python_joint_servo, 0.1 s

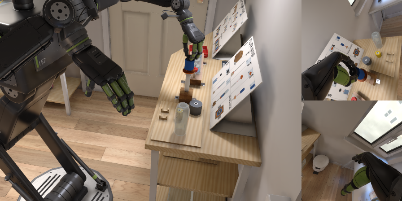R joints 104 53 -71 115 -102 97 -121, 461 -204 1203, 0 0 -100, 100 0 0, 96, tips 15 -12 123, 21 106 124, 4 106 125, -13 107 122, -28 104 102. L joints 116 83 -117 95 105 -53 -22, 475 434 1034, 1 0 -100, -88 47 -1, 22, tips 15 -27 124, 24 -63 125, 6 -66 125, -10 -40 64, -21 -39 58. Torso joints 460. Base. Camera 786 -693 1623, -32 74 -59, 91 42 3
right.servo_j([1.821, 0.921, -1.232, 2.005, -1.778, 1.685, -2.110])
right.gripper.move(0.096)
right.move_thumb(0.015, -0.012, 0.123)
right.move_index(0.021, 0.106, 0.124)
right.move_middle(0.004, 0.106, 0.125)
right.move_ring(-0.013, 0.107, 0.122)
right.move_little(-0.028, 0.104, 0.102)
left.servo_j([2.029, 1.451, -2.044, 1.658, 1.841, -0.924, -0.377])
left.gripper.move(0.022)
left.move_thumb(0.015, -0.027, 0.124)
left.move_index(0.024, -0.063, 0.125)
left.move_middle(0.006, -0.066, 0.125)
left.move_ring(-0.010, -0.040, 0.064)
left.move_little(-0.021, -0.039, 0.058)
torso.move(0.460)
base.move(0.000, 0.000, 0.000)

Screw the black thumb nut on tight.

left.servo_j([2.010, 1.428, -2.030, 1.604, 1.934, -0.963, -0.527])
left.gripper.move(0.007)
left.move_thumb(0.017, -0.048, 0.117)
left.move_index(0.022, -0.052, 0.121)
left.move_middle(0.006, -0.056, 0.121)
left.move_ring(-0.010, -0.040, 0.061)
left.move_little(-0.020, -0.039, 0.055)
